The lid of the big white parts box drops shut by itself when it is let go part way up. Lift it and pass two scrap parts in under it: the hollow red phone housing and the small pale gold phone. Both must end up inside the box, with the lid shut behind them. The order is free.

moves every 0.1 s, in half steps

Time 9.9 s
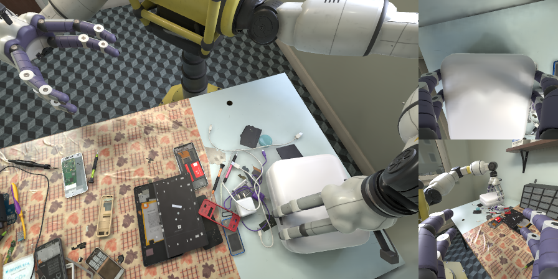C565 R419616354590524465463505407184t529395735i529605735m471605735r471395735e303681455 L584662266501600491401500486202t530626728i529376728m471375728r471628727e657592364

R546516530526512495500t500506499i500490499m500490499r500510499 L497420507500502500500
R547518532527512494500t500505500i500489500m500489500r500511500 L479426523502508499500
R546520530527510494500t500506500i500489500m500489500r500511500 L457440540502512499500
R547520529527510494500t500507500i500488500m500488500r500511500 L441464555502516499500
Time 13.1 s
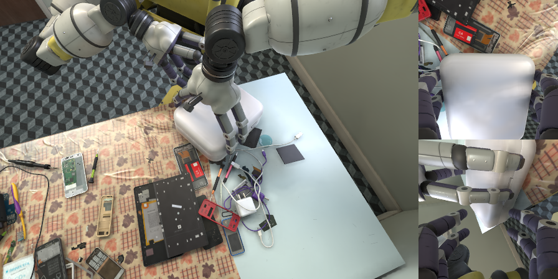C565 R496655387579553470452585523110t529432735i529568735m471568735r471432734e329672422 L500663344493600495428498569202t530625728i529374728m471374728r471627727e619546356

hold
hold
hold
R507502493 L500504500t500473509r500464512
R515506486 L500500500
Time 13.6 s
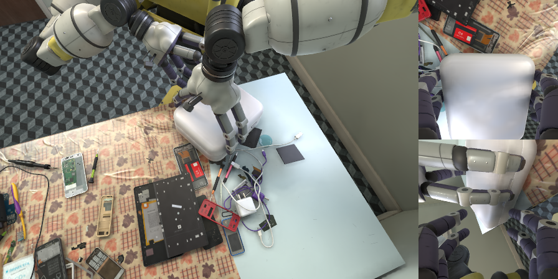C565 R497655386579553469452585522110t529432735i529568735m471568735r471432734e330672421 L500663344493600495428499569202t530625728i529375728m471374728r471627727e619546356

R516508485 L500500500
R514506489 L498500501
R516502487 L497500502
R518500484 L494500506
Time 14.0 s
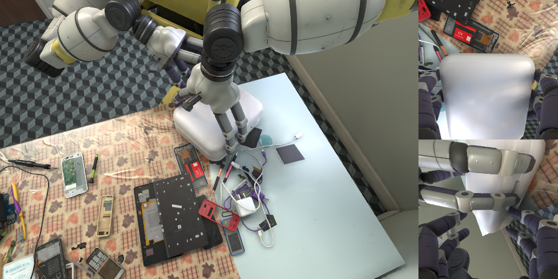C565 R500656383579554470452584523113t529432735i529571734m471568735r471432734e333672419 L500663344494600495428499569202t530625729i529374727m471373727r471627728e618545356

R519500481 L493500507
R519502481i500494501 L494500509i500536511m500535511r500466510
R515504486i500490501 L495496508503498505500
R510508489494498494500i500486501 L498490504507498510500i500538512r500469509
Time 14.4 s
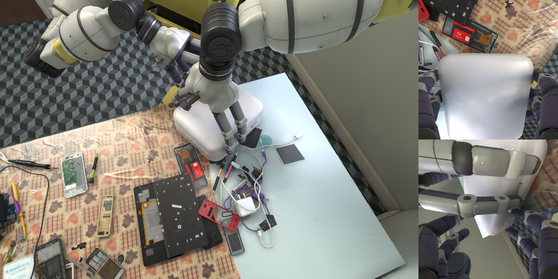C565 R502656381577556470450583526120t529432735i529578734m471568735r471432734e336669416 L500663344494600496429499570202t530622730i529371726m471371726r471624729e617545356

R508512490i500484501 L499484503510496515500
R507512493i500483501 L499480503513494516500
R506510491i500482501 L499482503513494516500t500481505i500541513m500541513r500465510
R506512491i500481501 L498488501511494514500
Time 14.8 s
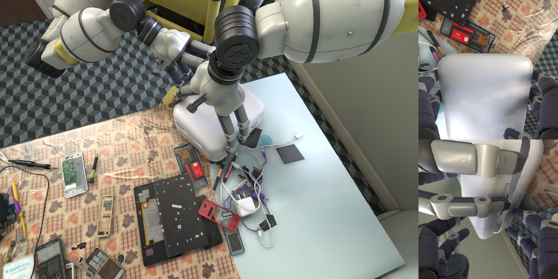C565 R502658381577556469450583526116t529432735i529574734m471568735r471432734e336670417 L500659344486599503429488570202t529622730i529371726m471371726r471623729e627554354

R509512492i500481501 L499486503511494514500
R509512492i500481501 L498488501510494515500
Ri500482502 L498492504
R511506491i500482501 L496498505503494508500
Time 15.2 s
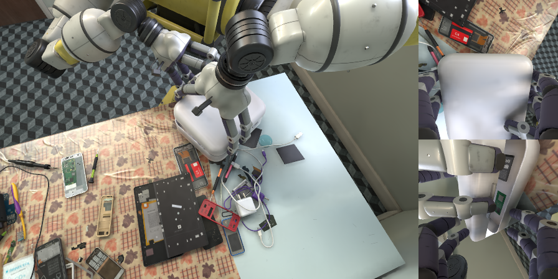C565 R502660381576557469450582526112t529432735i529569734m471568735r471432734e336671417 L501657343481598508430481569202t529622730i529371726m471371726r471623729e632561354

Ri500483501
hold
R507502493t500497500i500486501m500503500r500497501 L494502506503494508500
R494494506i500487501
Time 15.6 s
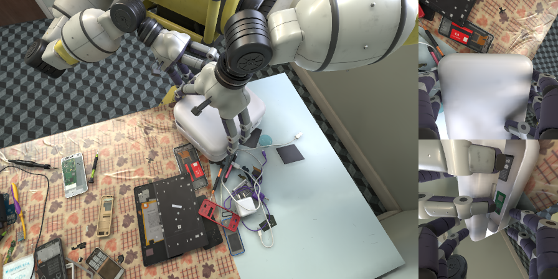C565 R501659381576557469450582526112t529430735i529568735m471569735r471430735e336671417 L501657343482598508431481569202t529622730i529371726m471371726r471624729e632561354

R475484521r500497500 L494500506
R447472539i500488500r500499500
R431468547i500493500e428496551
R451480532i500508499e439474538 Li500537512m500537512
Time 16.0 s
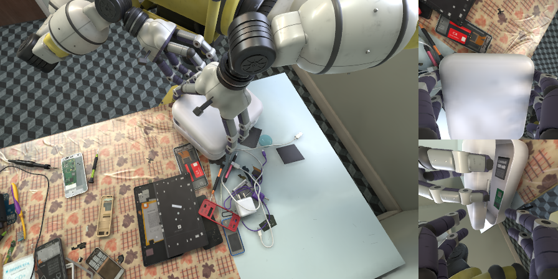C565 R490654389579553468452585523103t529429735i529557736m471570734r471429735e325671424 L500657344478597509430478568202t529624729i529374727m471373727r471626728e634564354

R483494511i500512499e459456517
Ri500512499r500501500e471448507
Re473444506
Re471444507 Lt500478507i500535511m500535511r500462511
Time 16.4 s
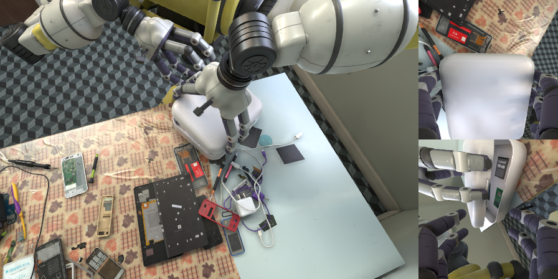C565 R490654390579553469452585523115t529429735i529570735m471570734r471429735e318661427 L500657344478597509429478567202t529625729i529374727m471373727r471626728e634564354

Re474442507
Re478442507
R492496503t500506500i500494500m500494500r500505500e474446512
R455490515t500512500i500488500m500488500r500511500e451462542
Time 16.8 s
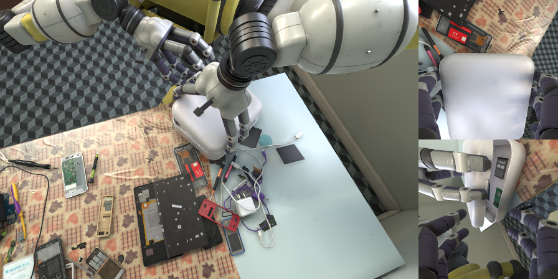C565 R488653390579553469452585523109t529432735i529567735m471567735r471432735e312649429 L500657344478597509429478567202t529625729i529374727m471373727r471626728e634564354

R417480523498498501500t500512500i500488500m500488500r500512500e425480575
R400478503491494504500t500512500i500488500m500488500r500512500 L502490499502500503500t500477507r500461511
R405482471484490508500t500512499i500488499m500488499r500512499 L507486493507500507500
R428492437477488512500t500512492i500488493m500488493r500512494 L515482486513500513500
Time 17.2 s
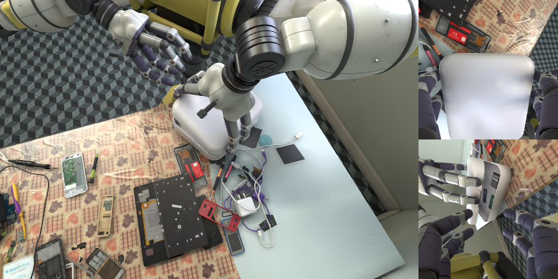C565 R468649388578553467448585512076t529449734i529551734m471551734r471447734e297646445 L501655343474595514431471566202t529624729i529374727m471373727r471626728e638569353

R447498415471486514500t500511487i500489487m500489487r500512487 L516478485516500518500
R460502402469486515500t500507498i500491499m500491499r500510499 L518476484516500518500
R461504399469486515500t500501497i500498494m500498494r500503493e504498495 L515478483516500518500i500534511m500534511r500460512
R461502404469488515500t500504498i500495498m500495498r500505498 L514476484516500518500
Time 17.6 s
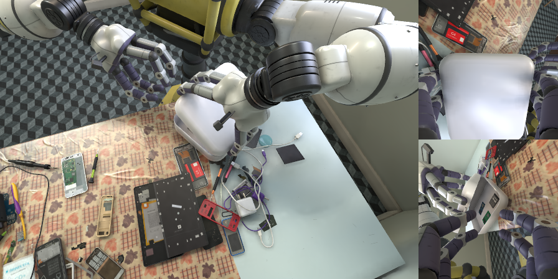C565 R459650368577553464439578486057t529458726i529541725m471541725r471459725e296647447 L504650341460588526437452561202t529624729i529374727m471373727r471626728e649590352

R462502401468488513500t500510494i500487494m500487494r500513494 L516478485519500519500
R463504402468488513500t500500499i500501500m500501500r500499500 L516480485519500519500
R461504404468490513500t500501501i500497499m500497499r500503499 L516482485516498518500
R463502402467490515500t500494500i500508499m500508499r500492499 L516482485516498518500
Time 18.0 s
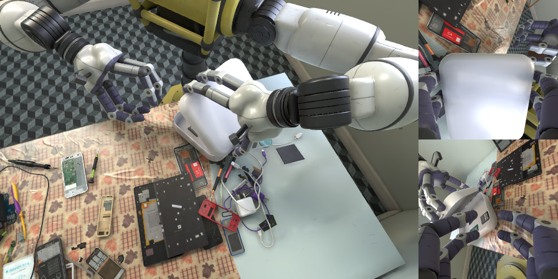C565 R451650346576552461435566462049t529462724i529536723m471536723r471464723e298649445 L507645338447576538445435553202t529624729i529373727m471373727r471626728e654612352

R470504403468490513500t500499500i500502499m500502499r500498499 L517484482519500519500
R482504399468490513500t500497498i500506499m500506499r500495499e524502470 L517484482519500519500t500476508i500533511m500533511r500459512
R501506399469492515500t500498499i500503500m500503500 L517486482518500520500
R527506399469492515500 L520488482519500519500
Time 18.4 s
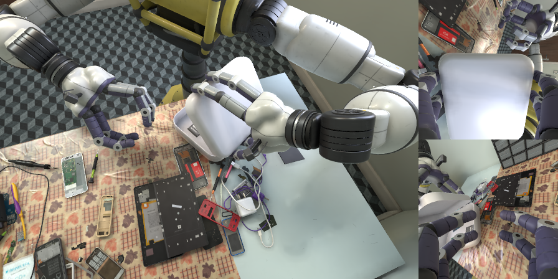C565 R449651325575551457434548442058t529458722i529542722m471542722r471459722e304650437 L510642334437561548456421543202t529624729i529373727m471373727r471625728e656631353

R549506406473494513500t500500499 L517490482518500517500
R568506413476496511500r500499500 L515492486514500515500
R581506423478498510500 L511496491511500510500
R586506430480500510500
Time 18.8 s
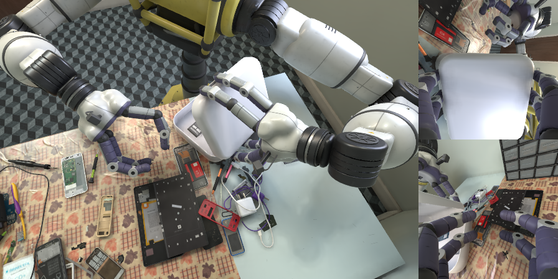C565 R464652306574550454435532431057t529459721i529542722m471542722r471458722e319650423 L513640332432550553464413535202t529624729i529373727m471373727r471625728e656644354

R585506433482500509500 L500498500
R587506432481498508500 L500498500502498499500
R586508430481498508500
R587506432481498508500 Lt500475507i500533511m500532511r500459512
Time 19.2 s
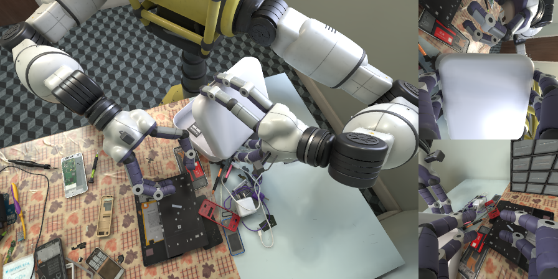C565 R482654291572549452437519425057t529459721i529542722m471542722r471458722e336647410 L513640332432550553464413535202t529624729i529373727m471373727r471625728e656644354

R587506432481498508500
R587504432481498508500e579470460
R585506433481500508500e582464461
R583504434481500508500
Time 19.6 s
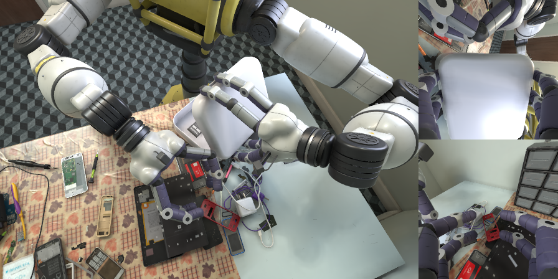C565 R501655276572548449440506420058t529459721i529542722m471542722r471458722e356642400 L513640332432550553464413535202t529624729i529373727m471372727r471625728e656644354

R577508438482498509500
R564504449485500507500
R545500466488502503500
R522500483
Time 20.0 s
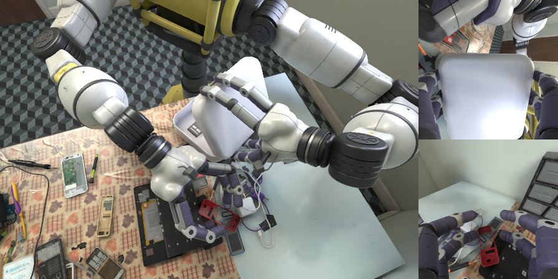C565 R512656266571547447442496419058t529459721i529542722m471542722r471458722e373640395 L513640332431550553464413535202t529624729i529373727m471372727r471625728e656644354

L500500500
R500500500 Li500532511m500532511r500458512
hold
R501504502
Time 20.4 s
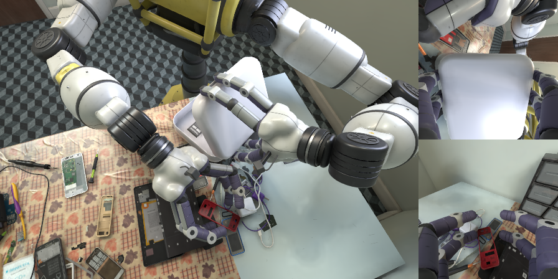C565 R513656265570546446441495420058t529459721i529542722m471542722r471458722e373640395 L513640332431550553464413535202t529623729i529372727m471372727r471625728e656645354

R499518503500498500500
R499534506498496501500
R497546507498496501500
R497548507500496500500
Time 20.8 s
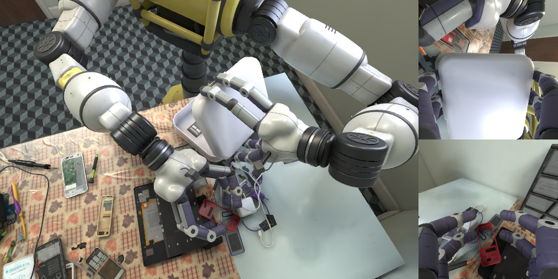C565 R512663267571546447443494418058t529459721i529542722m471542722r471458722e372644395 L513640332431550553464413535202t529623729i529372727m471372727r471625728e656645354

R498542504
R500536500500498500500
R501532502
R500528500
